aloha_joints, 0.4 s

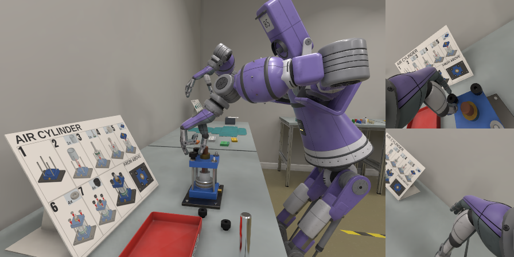R joints 124 37 -70 114 -110 101 -108, 496 -80 339, 0 0 -100, 100 0 0, 96, tips 15 -12 123, 21 106 124, 4 106 125, -13 107 122. L joints 140 72 -122 114 64 -53 52, 519 312 165, 0 1 -100, -100 0 0, 16, tips 15 -25 124, 15 -69 126, 6 -44 71, -10 -40 66. Torso joints 436. Base. Camera 505 1025 350, 2 -99 -16, -100 -2 0
[2.440, 1.257, -2.135, 1.987, 1.119, -0.924, 0.902, 0.17, 0.015, -0.025, 0.124, 0.015, -0.069, 0.126, 0.006, -0.044, 0.071, -0.010, -0.040, 0.066, 2.161, 0.642, -1.222, 1.995, -1.920, 1.756, -1.892, 1.00, 0.015, -0.012, 0.123, 0.021, 0.106, 0.124, 0.004, 0.106, 0.125, -0.013, 0.107, 0.122, 0.436, 0.000, 0.000, 0.000]

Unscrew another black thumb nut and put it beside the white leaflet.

[2.364, 1.275, -2.054, 1.756, 1.796, -0.782, -0.251, 0.17, 0.015, -0.025, 0.124, 0.015, -0.069, 0.126, 0.006, -0.044, 0.073, -0.010, -0.040, 0.065, 2.162, 0.642, -1.222, 1.994, -1.921, 1.757, -1.893, 1.00, 0.015, -0.012, 0.123, 0.021, 0.106, 0.124, 0.004, 0.106, 0.125, -0.013, 0.107, 0.122, 0.436, 0.000, 0.000, 0.000]
